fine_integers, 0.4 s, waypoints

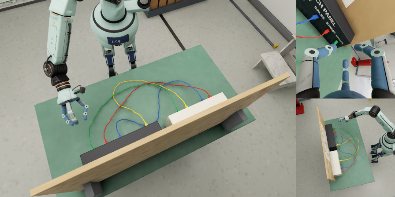R 657 -262 207, 89 19 -41, 37 -83 42, 52, tips 0 -34 146, 29 17 147, -29 17 146. Base. Camera 972 -43 1018, -40 13 -91, 22 97 4
65727,-26229,20692,23800,8545,16167,5153,0,-3410,14612,2925,1676,14655,-2890,1691,14650,0,0,0

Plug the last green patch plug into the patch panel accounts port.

done
